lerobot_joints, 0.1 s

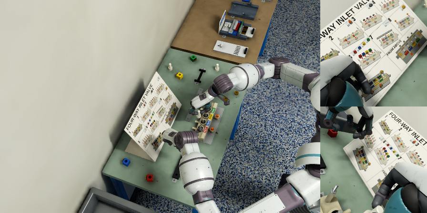R joints 67 41 -49 117 46 -75 24, 684 -80 125, 8 0 -100, 83 55 7, 2, tips 25 41 133, 27 71 135, 9 56 79. L joints 82 50 -64 110 53 -69 37, 736 166 133, 0 0 -100, -94 34 0, 27, tips 24 -25 133, 25 -92 135, 8 -54 93. Torso joints 503. Base. Camera 334 975 1772, 28 -50 -82, -91 -40 -7
{"right_j1.pos": 66.8, "right_j2.pos": 41.0, "right_j3.pos": -48.6, "right_j4.pos": 117.3, "right_j5.pos": 45.7, "right_j6.pos": -75.1, "right_j7.pos": 24.1, "right_grip.pos": 2, "right_thumb_x.pos": 25.1, "right_thumb_y.pos": 41.1, "right_thumb_z.pos": 133.3, "right_index_x.pos": 27.5, "right_index_y.pos": 71.2, "right_index_z.pos": 135.3, "right_middle_x.pos": 8.5, "right_middle_y.pos": 56.1, "right_middle_z.pos": 78.9, "left_j1.pos": 82.2, "left_j2.pos": 50.3, "left_j3.pos": -64.2, "left_j4.pos": 109.7, "left_j5.pos": 53.4, "left_j6.pos": -68.9, "left_j7.pos": 36.8, "left_grip.pos": 23, "left_thumb_x.pos": 24.2, "left_thumb_y.pos": -25.2, "left_thumb_z.pos": 133.4, "left_index_x.pos": 24.9, "left_index_y.pos": -91.8, "left_index_z.pos": 135.2, "left_middle_x.pos": 8.4, "left_middle_y.pos": -54.2, "left_middle_z.pos": 92.5, "t1.pos": 503.3, "forward.pos": 0.0, "left.pos": 0.0, "turn_left.pos": 0.0}

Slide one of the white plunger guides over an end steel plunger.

{"right_j1.pos": 66.6, "right_j2.pos": 38.7, "right_j3.pos": -50.1, "right_j4.pos": 119.3, "right_j5.pos": 44.2, "right_j6.pos": -76.7, "right_j7.pos": 25.4, "right_grip.pos": 0, "right_thumb_x.pos": 26.1, "right_thumb_y.pos": 46.2, "right_thumb_z.pos": 131.7, "right_index_x.pos": 28.4, "right_index_y.pos": 65.4, "right_index_z.pos": 132.3, "right_middle_x.pos": 8.5, "right_middle_y.pos": 55.7, "right_middle_z.pos": 78.8, "left_j1.pos": 82.2, "left_j2.pos": 50.2, "left_j3.pos": -64.2, "left_j4.pos": 109.7, "left_j5.pos": 53.2, "left_j6.pos": -68.9, "left_j7.pos": 36.9, "left_grip.pos": 24, "left_thumb_x.pos": 24.2, "left_thumb_y.pos": -25.1, "left_thumb_z.pos": 133.8, "left_index_x.pos": 25.0, "left_index_y.pos": -91.1, "left_index_z.pos": 134.9, "left_middle_x.pos": 8.4, "left_middle_y.pos": -54.2, "left_middle_z.pos": 92.7, "t1.pos": 503.4, "forward.pos": 0.0, "left.pos": 0.0, "turn_left.pos": 0.0}
